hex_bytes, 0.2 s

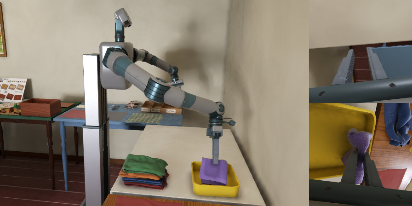R 305 549 1161, -5 90 -43, -9 -43 -90, 15. L 221 460 2154, 23 95 -23, -96 26 9, 30. Base. Camera 1472, 0 22 98, 100 -2 0

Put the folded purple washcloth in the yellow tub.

80B7308B579880480AEF1800800800800800800C34800800800
